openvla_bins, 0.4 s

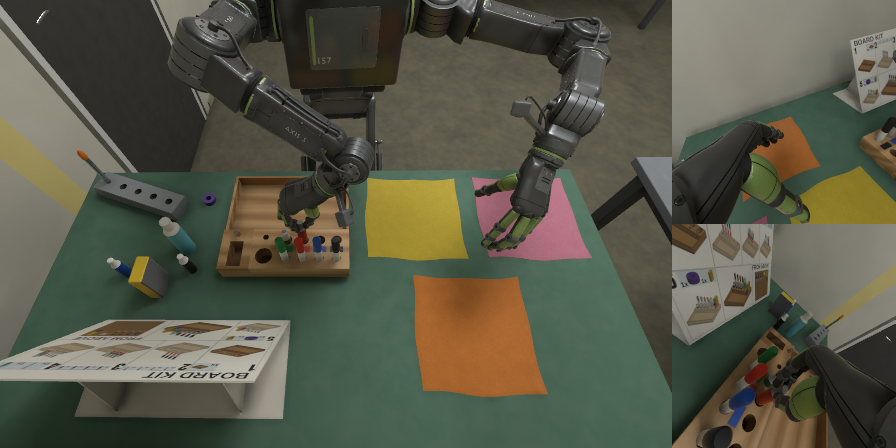R -80 1 736, -4 49 87, -100 2 -5, 6, tips 15 35 124, 24 53 125, 6 57 126, -10 43 56, -22 42 51. L 291 -14 650, -44 43 79, 8 -85 51, 96, tips 15 12 123, 21 -106 124, 4 -106 125, -13 -107 122, -28 -104 102. Base. Camera 760, -2 -51 -86

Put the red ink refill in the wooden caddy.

128 134 138 128 128 128 0 128 128 128 128 128 128 128 128 128 128 128 128 128 128 128 128 128 128 128 128 128 255 128 128 128 128 128 128 128 128 128 128 128 128 128 128 128 128 128 128
